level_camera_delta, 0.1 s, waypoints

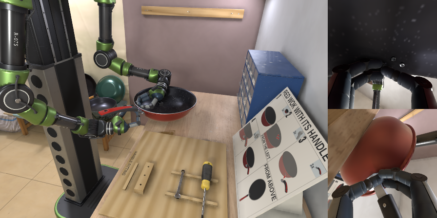R -115 498 871, 73 -40 56, -68 -54 50, 0, tips 0 -8 130, 12 2 129, -12 8 131. L -111 484 871, -73 39 -57, 60 -5 -80, 0, tips 0 6 129, 12 -9 131, -12 -3 128. Base. Camera 1439, 1 49 87, 100 -2 0

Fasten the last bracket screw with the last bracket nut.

R500500500500501500500t500508495i500499499m500491495 L499502502452527468500t500494496i500507497m500502499 B500500500
